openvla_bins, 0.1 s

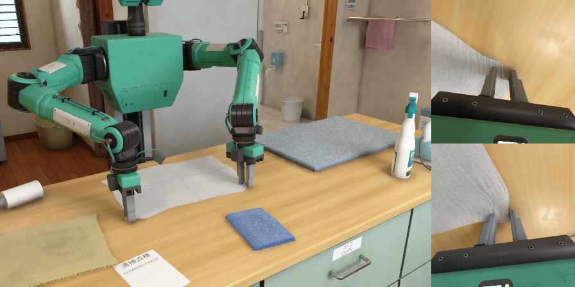R -224 184 1051, 4 96 27, 43 22 -87, 24. L 93 117 1234, 6 96 29, 72 16 -68, 22. Camera 543, 0 -94 -34

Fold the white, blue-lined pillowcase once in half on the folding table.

128 127 129 117 130 123 50 127 127 129 120 131 120 47
